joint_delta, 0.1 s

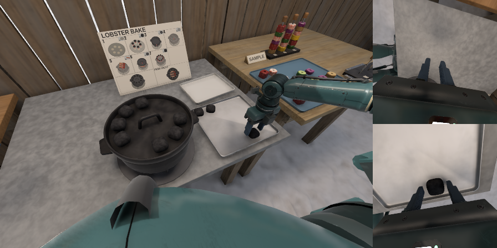R joints 75 69 -96 99 82 -72 22, 424 -383 37, -1 0 -100, 15 -99 0, 57. L joints 114 75 -111 107 -84 90 -49, 413 388 208, 1 0 -100, 98 18 1, 24. Torso joints 321. Base. Camera 105 -19 526, 64 -16 -75, -25 -97 0

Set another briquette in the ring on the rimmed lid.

R482491495487490522500500 B500500500
